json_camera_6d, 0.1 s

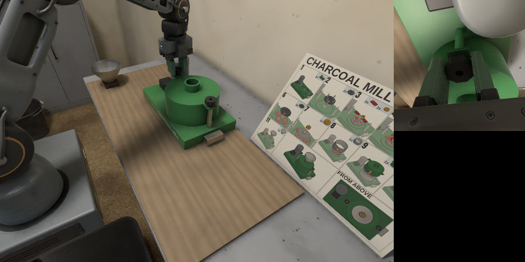R -67 -213 765, -1 74 67, 85 -35 39, 31. Base. Camera 521, 1 -74 -67
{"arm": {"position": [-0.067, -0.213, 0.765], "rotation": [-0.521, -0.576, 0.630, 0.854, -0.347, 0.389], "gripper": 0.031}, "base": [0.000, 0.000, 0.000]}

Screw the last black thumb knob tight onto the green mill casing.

{"arm": {"position": [-0.068, -0.213, 0.765], "rotation": [-0.034, -0.675, 0.737, 0.999, -0.019, 0.028], "gripper": 0.000}, "base": [0.000, 0.000, 0.000]}
